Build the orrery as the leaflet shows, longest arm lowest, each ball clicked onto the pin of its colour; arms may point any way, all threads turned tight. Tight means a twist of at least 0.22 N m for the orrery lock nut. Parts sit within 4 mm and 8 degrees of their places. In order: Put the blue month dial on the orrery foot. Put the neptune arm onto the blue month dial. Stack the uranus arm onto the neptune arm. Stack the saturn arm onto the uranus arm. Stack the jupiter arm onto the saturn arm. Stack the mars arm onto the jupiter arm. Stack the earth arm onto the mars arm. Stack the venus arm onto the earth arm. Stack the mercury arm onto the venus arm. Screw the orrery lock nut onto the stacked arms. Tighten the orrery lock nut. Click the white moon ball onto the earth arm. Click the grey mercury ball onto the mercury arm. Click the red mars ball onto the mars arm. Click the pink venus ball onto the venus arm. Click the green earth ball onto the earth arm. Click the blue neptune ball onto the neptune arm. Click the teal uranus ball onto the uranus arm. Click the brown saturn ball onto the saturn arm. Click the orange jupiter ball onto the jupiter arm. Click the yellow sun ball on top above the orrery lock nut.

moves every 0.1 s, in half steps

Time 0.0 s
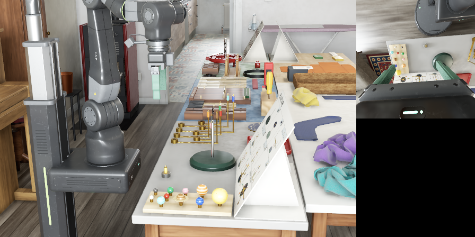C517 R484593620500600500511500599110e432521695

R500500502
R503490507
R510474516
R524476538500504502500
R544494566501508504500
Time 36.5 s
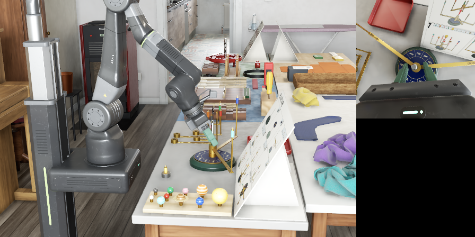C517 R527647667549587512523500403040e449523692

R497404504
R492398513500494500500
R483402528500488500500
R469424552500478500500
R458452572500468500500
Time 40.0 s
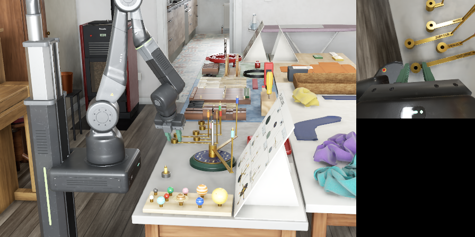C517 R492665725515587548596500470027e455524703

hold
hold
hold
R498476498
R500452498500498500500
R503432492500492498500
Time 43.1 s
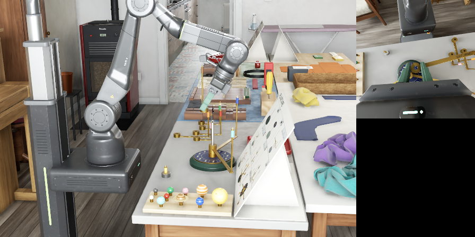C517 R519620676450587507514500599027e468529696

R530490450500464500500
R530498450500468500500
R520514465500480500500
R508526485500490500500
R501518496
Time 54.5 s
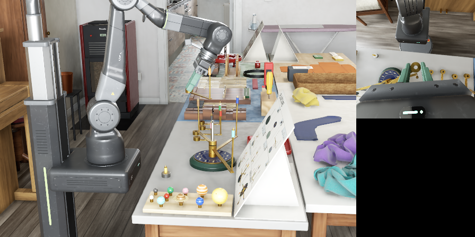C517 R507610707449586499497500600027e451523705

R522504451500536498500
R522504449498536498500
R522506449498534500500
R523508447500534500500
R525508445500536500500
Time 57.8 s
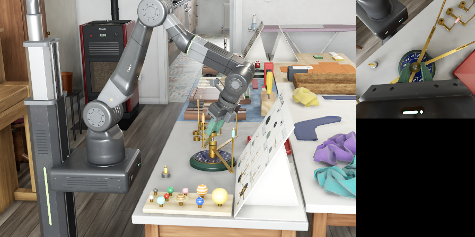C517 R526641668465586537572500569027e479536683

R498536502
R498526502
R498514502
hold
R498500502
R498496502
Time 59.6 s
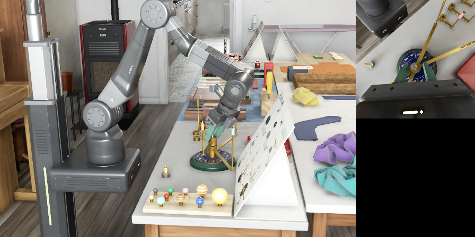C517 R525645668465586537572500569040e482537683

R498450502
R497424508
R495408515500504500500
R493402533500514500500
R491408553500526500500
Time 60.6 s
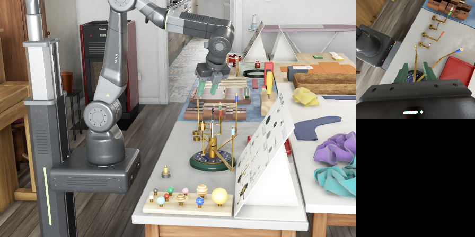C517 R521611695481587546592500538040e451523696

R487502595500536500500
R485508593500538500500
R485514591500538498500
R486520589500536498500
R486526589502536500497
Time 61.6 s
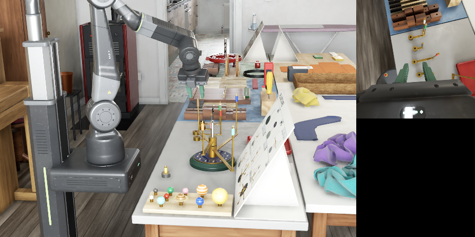C517 R515627742515587548595500470037e432521702

R495596542500530500500
R498602526500522498500
R498600514500512498500
R499584504
R500560498
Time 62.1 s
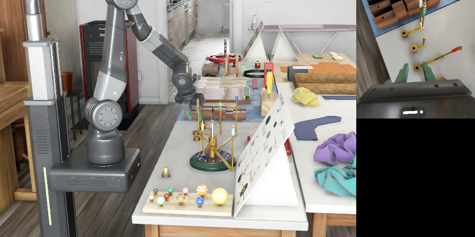C517 R514653750523587545589500455037e450524712

R499530496
R498508498
hold
hold
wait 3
R500500498
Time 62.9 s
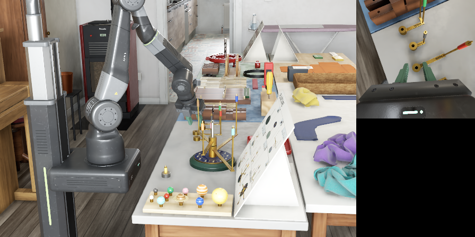C517 R514657749523586545589500455037e454525713

hold
hold
hold
R500516500
R498532500
R500538500
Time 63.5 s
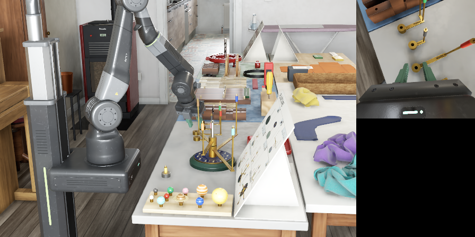C517 R514660749523587545589500455037e458526715

R498532500
R498518498
hold
hold
R500498500500500500478
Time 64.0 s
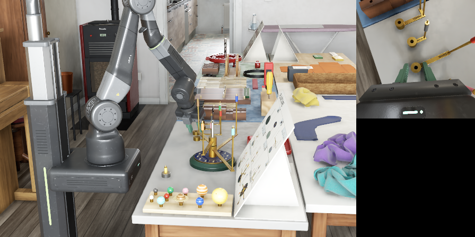C517 R514665749523586545589500455037e463528716

hold
hold
hold
hold
hold
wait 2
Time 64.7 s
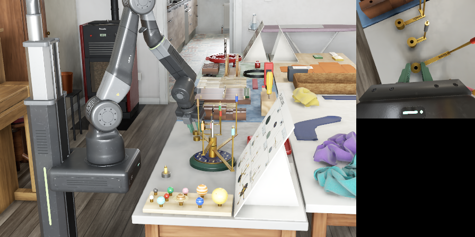C517 R514665749523587545589500455027e463528716

R498478498
R498452498
R498424498
R499404494
R500394486500498500500
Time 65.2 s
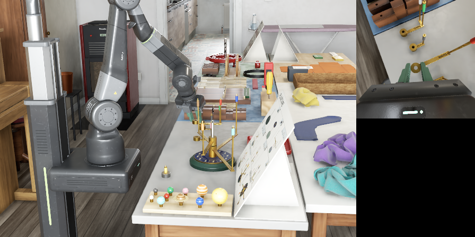C517 R514650749523587545589500455027e447523710

R504396476500496500500
R506402464500494500500
R508408453500490500500
R510416437500488500500
R512428425500488500500
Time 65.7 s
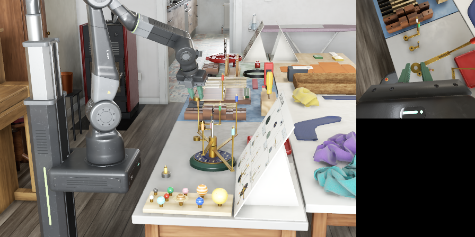C517 R515626739520587546592500460027e428520700

R514442415500488500500
R517454408500488500500
R518466402500486500500
R518476398500486500500
R519486396500486500500
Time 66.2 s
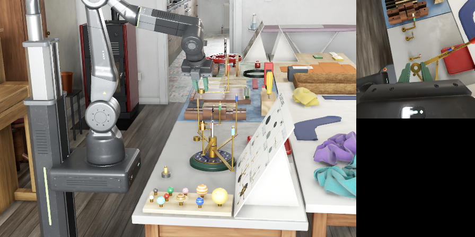C517 R520611712514586548596500472027e429520700

R517490395498488500500
R517494395498488500500
R517498395500486500500
R519508396500488500500
R518518398500490498500
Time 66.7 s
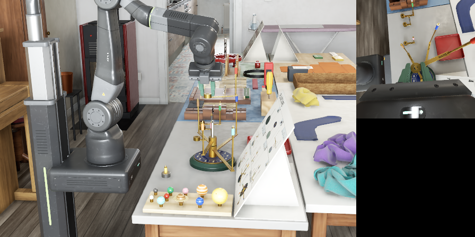C517 R524610683508587549599501483027e443522695

R516538411500490498500
R511556431500492500500
R506556462
R502544488
R498522502
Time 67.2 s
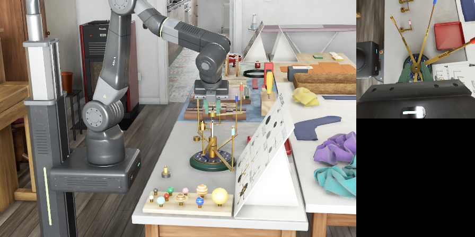C517 R526622668505586550599500489027e457526686

hold
R498500502
hold
hold
hold
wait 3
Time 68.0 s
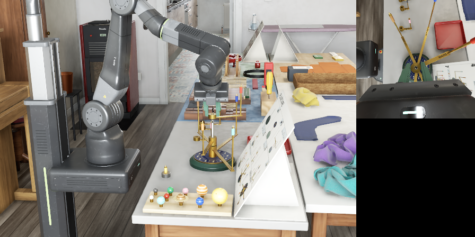C517 R526623668505587550599500489027e457526686

R497508504
R497518504
R500524502
R500528500
R500540500
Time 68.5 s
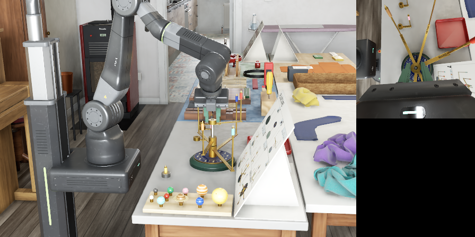C517 R526630668506587550599500489027e459527685

R498550502
R498548502
R498538502
R498530502
R498524502
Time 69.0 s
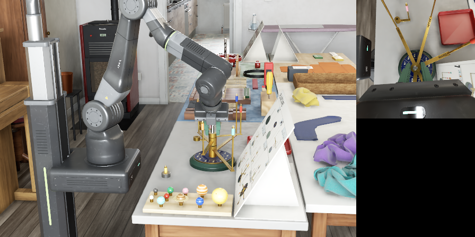C517 R526640668506587550599500489027e465529682

hold
R498506502
R498502502
R498498502
hold
hold
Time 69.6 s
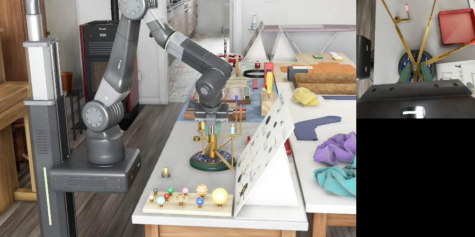C517 R526641668506587550599500489027e466529682

R498498502500500500513
hold
hold
hold
hold
hold
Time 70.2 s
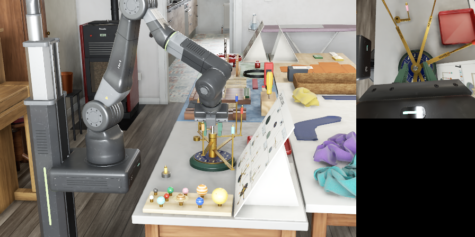C517 R526641668506587550599500489040e466529682

R500476502
R499450504
R496424510
R497408522
R495406542
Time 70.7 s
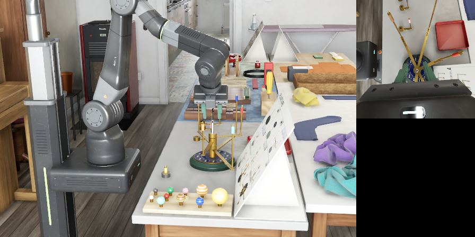C517 R526626670506587550599500488040e457526686

R496416562
R495434582
R493452596
R493470604
R493486606
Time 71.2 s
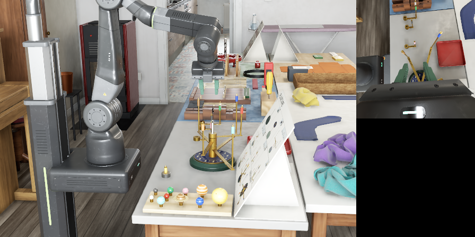C517 R525610696506587549599500489040e442522697

R493496606
R493504608
R493508608
R493508608
R493508608
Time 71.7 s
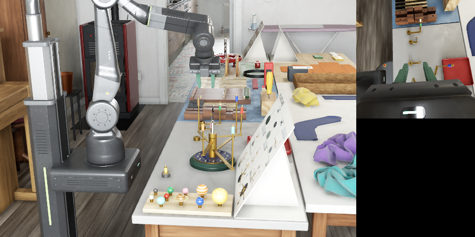C517 R523611726505587549599500489040e436521701

R493510608
R495510607
R495512607
R495516607
R495522605
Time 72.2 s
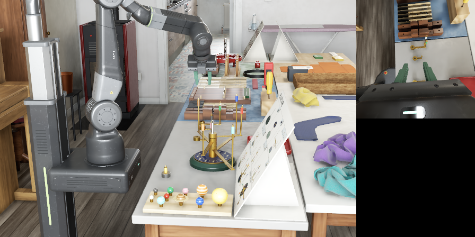C517 R522615755505587549599500489040e437521705

R496532603
R494544598
R496558588
R498572577
R498586561
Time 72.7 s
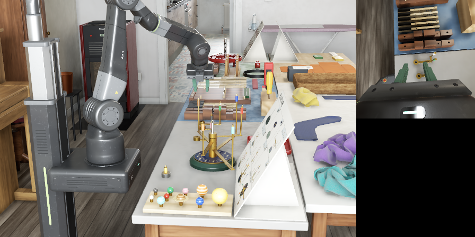C517 R521627778505587549599500489040e448524715

R499596544
R498602526500502498500
R500600514
R499582504
R500558498
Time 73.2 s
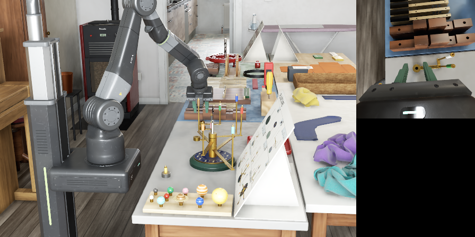C517 R520654785506587549599500488040e462531729

R501528496
R498508498
R498500498
hold
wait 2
R499498496
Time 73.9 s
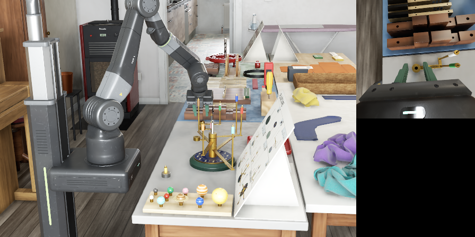C517 R521657785506587549599500488040e465532731

hold
hold
hold
R498516498
R498532498
R498536498
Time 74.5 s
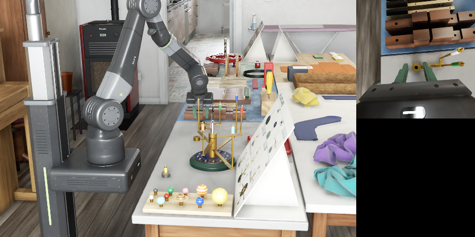C517 R521660785506587549599500488040e467533732

R498530498
R498518498
hold
hold
R500498498500500500475
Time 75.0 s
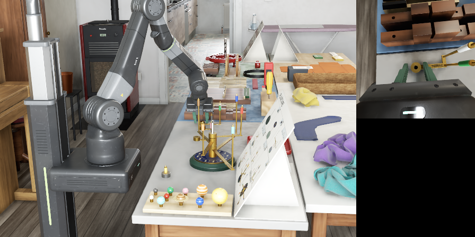C517 R520665785506587549599500488040e470535734

hold
hold
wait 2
R498498500
hold
hold
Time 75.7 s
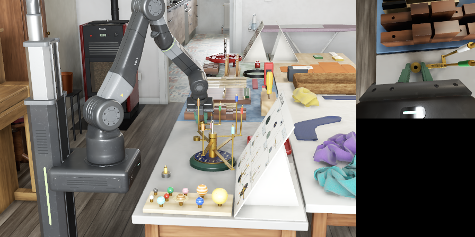C517 R521665785506587549599500488027e470535734

hold
R498474498
R498448498
R499422492
R498406486502496500500
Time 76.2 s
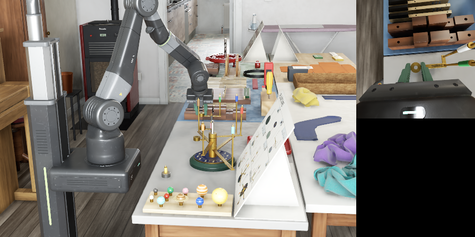C517 R521655784506587549599500488027e464531729

R497408479502484500500
R498422473500470500500
R499436465500464500500
R498442461500462500500
R497450457500462500500
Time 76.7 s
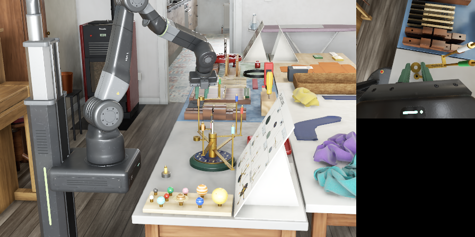C517 R520633775491587549599500517027e456526719

R497456453500462500500
R498462451500462500500
R498466449500462500500
R498472447500462500500
R498476447500462500500
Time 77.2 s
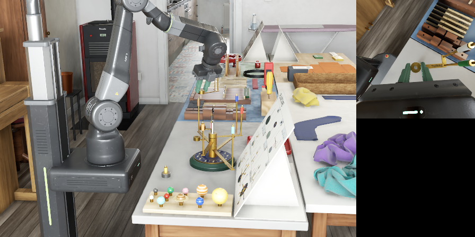C517 R520624762475587543586500551027e456526715

R500480447500464500500
R498482447500464500500
R499484445500462500500
R499486445500462500500
R501486445500464500500
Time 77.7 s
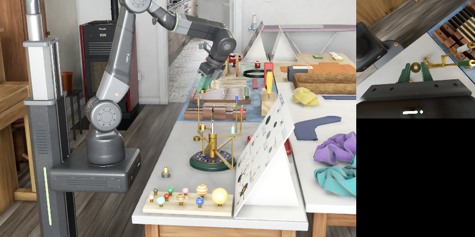C517 R520620747462587532563500577027e460526713

R498488447500464500500
R498490447500462500500
R501490445498462500500
R501490445498464500500
R499490445500464500500
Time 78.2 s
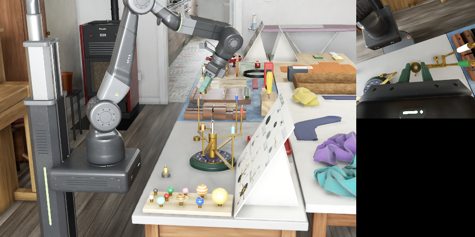C517 R520617732453587516533500594027e463527712

R501490445500462500500
R501490445500462500500
R501490445500462500500
R501490445498464500500
R501490445498464500500
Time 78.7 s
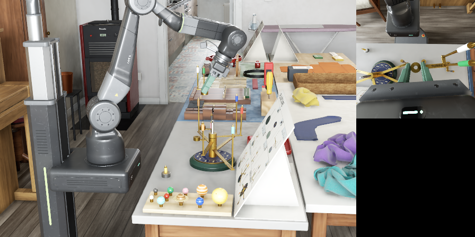C517 R521615718450587499498500600027e464528711

R501490445500462500500
R503490444500462500500
R503490444500464500500
R503490444500464500500
R503490442498462500500
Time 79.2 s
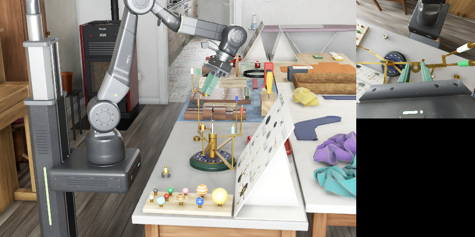C517 R522613704453587484467499594027e464527709

R503490442498462500500
R505490442500464500500
R506492440500464500500
R504494438500462500500
R504496436500462500500
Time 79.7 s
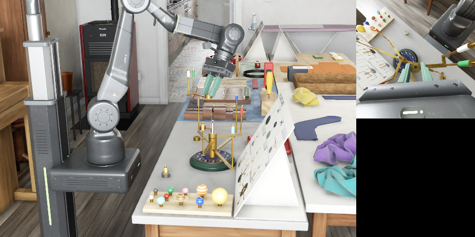C517 R523611686462587467433499574027e460526706

R507500434498464500500
R507506432498464500500
R507512432500464500500
R506528438500466498500
R506544450500472498500
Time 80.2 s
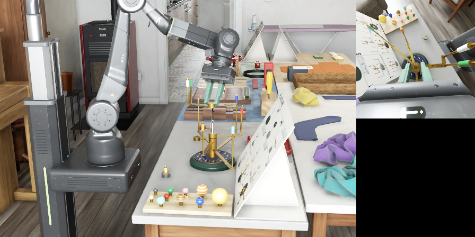C517 R525616668475587457413500549027e458525703

R502548472500484500500
R500542490500494500500
R498524500
hold
hold
hold
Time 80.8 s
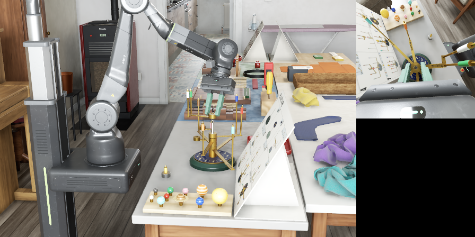C517 R526623666477587455410500544027e461526702

hold
R498500500
R498500502
hold
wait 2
R498510500
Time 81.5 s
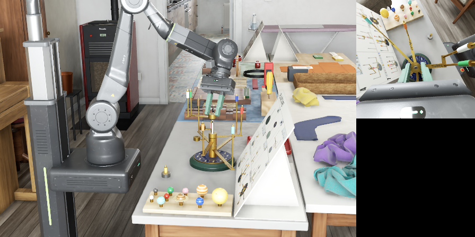C517 R526624666478587455410500545027e461526702

R498522500
R498530500
R498534500
R498540500
R498542502
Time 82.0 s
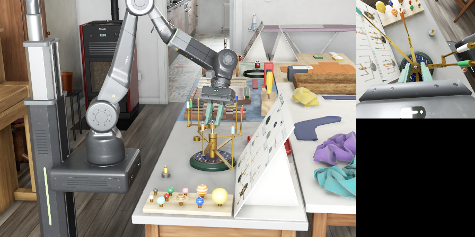C517 R526632666478587455410500544027e465528702

R498538502
R498530500
R498516500
hold
R498502500
R498498500
